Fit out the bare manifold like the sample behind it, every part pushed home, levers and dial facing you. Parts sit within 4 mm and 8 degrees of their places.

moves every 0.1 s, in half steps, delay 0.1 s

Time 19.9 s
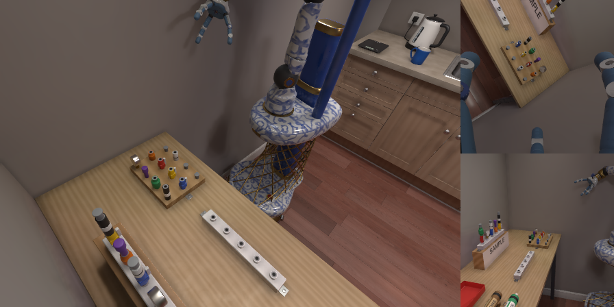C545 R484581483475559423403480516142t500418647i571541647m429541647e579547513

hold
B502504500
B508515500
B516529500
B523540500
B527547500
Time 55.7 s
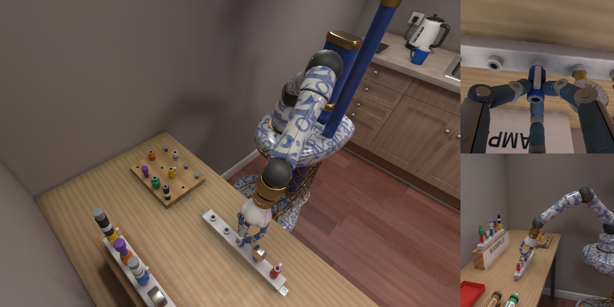C545 R522676336475594476540487409016t500483645i511509645m485508646e570573412

hold
hold
Rt500512495i485490491m515492492
R500494500t500504498i494497497m505497497
R499476502t500499500i500501500m499500500
R493452507t500499500i501501500m499501500
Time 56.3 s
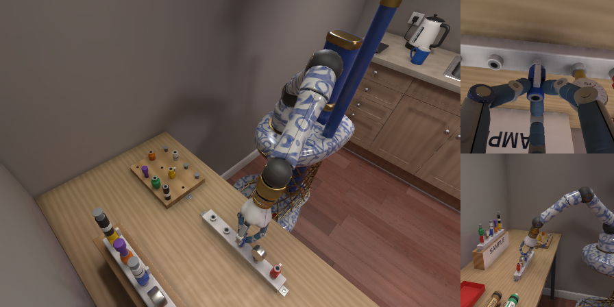C545 R522674335475594476539487409018t500481646i513509646m485508646e570572413

R477438523t500499500i501501500m498501500
R458446544t500497500i502501499m497502500
R438470562500500500500t500491500i510504500m492505500
R425490575499502502500t500488500i514506500m489506500
R419502580t500490501i512505501m490506501
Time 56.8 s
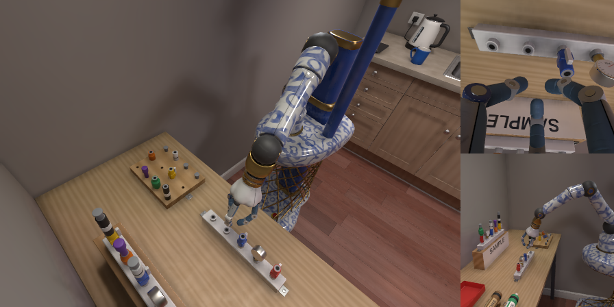C545 R510663348475593475539486409033t500474646i520513646m479512646e564564423

R418506582497502501500e464482536
R416506583496502502500
R417504582496504502500
R417504582496504502500
R417506582496504502500i501500500
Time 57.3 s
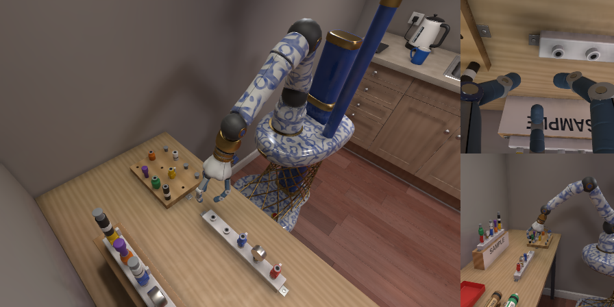C545 R488665369473592472537484409047t500468647i527516647m472516647e553560433

R418506584496504502500
R419504583
R417504582496504502500
R417504582496504502500
R416504583496504502500
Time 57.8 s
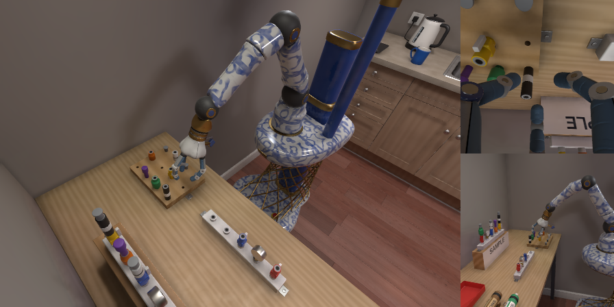C545 R467666391471591470535481408047t500468647i528516647m472516647e540560444

R417504582496504502500
R417504582e454514539
R419504583496502502500e454518536
R417504582e454520539
R420506581499502502500
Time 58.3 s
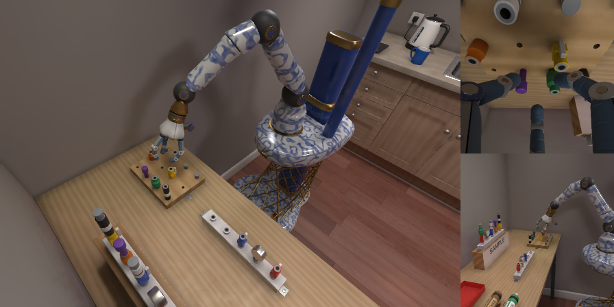C545 R445667413469589468533478408047t500468647i528516647m472516647e527564455

R429512572499502502500
R439520560
R460528538
R480530518
R495518507
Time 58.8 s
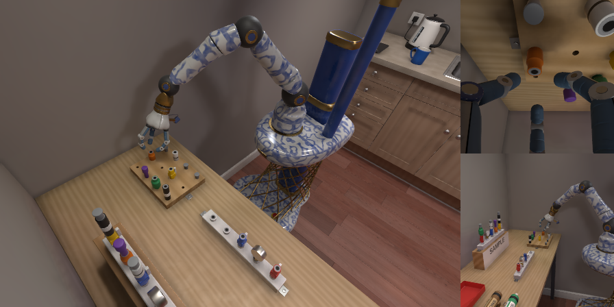C545 R432673426468589467532478408047t500468647i528516647m472516647e517571462

R499506502
hold
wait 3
R503500499
hold
hold
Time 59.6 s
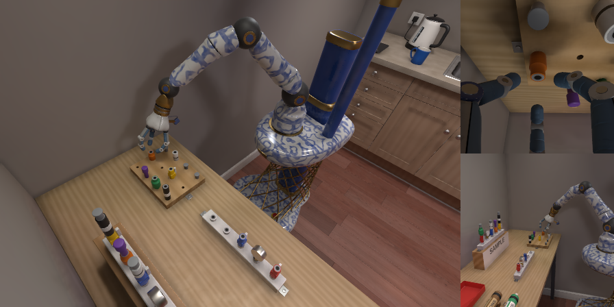C545 R432674426468589467532478408047t500468647i528516647m472516647e517571462

hold
R500514500t500505500i495498500m504498500
R500528500
R498536499t500505500i495497500m505497500
R500534500t500505500i496497500m504497500
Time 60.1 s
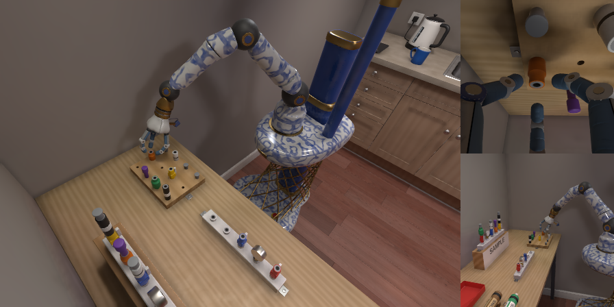C545 R432679426468589467532478408038t500473647i523514647m476514647e515573462

R500528500t500505500i496497500m504497500
R500518500t500505500i496497500m505497500
R500510500t500505500i495497500m505498500
R500504500t500505500i495497500m505498500
Rt500505500i495498500m505497500
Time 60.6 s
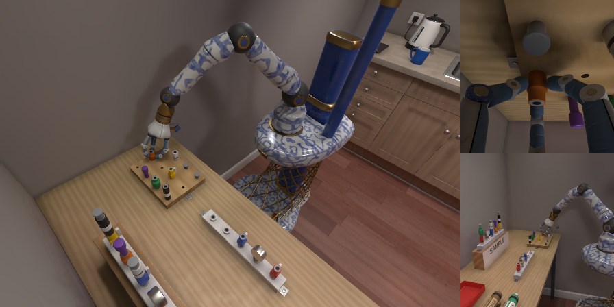C545 R432683426468589467532478408025t500480647i518510647m481511647e513575463

Rt500503499i496498498m504497498
Rt500509495i488493493m512493493
Rt500515492i481489488m520489488
R500496500t500517491i479488487m521488487
R500474500m520489488
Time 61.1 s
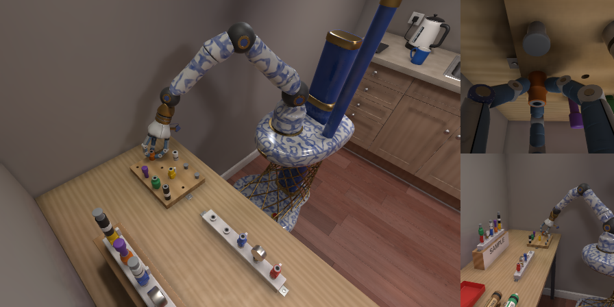C545 R432683426468589468532478408021t500482646i516509646m484509646e513575463

R502450497m519489489
R515434486
R528430473
R550444452
R568464433
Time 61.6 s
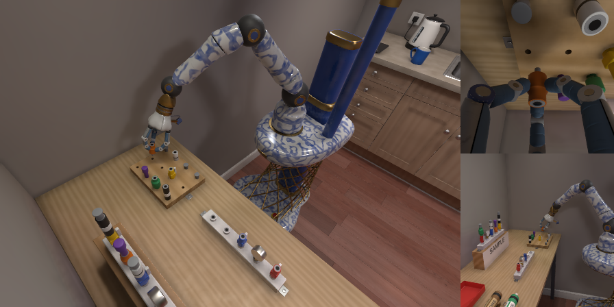C545 R438668420468589467532478408020t500482646i516509646m484509645e523566460

R577478422501500498500e557470456
R581482420502498497500
R581488417502498497500
R580496419502498497500i480487487
R583502418502498497500
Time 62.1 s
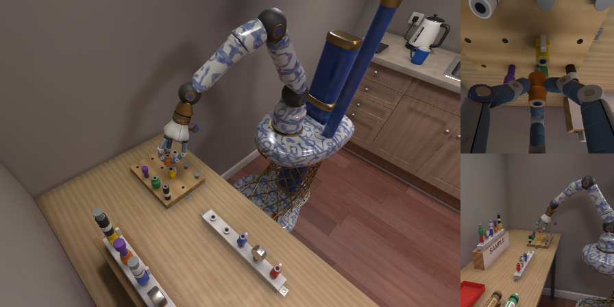C545 R458664399469590469533479408020t500482646i516509646m484509645e537560449

R583502418502498497500
R581502417502498497500
R583504418503498495500
R583504418
R583504418502500497500
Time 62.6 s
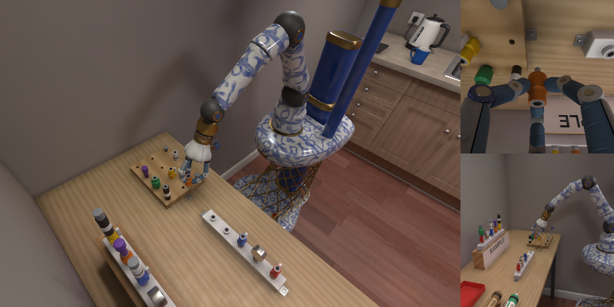C545 R478665380472591470533480408020t500482646i516509646m484509645e546559440

R581504417502500497500e549508449
R581504417504498498500e551512450
R583502418
R580506422
R573512429
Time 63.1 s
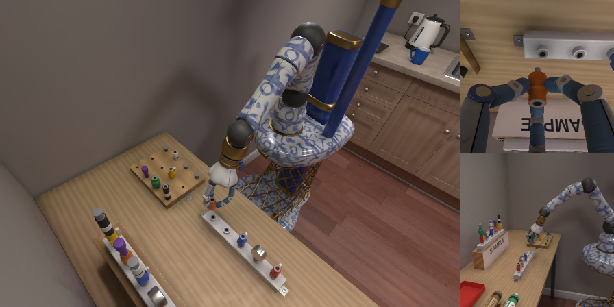C545 R501666356473592473534482408020t500482646i516509646m484509645e561563426

R561520440
R538528463
R517528482
R506518495
hold
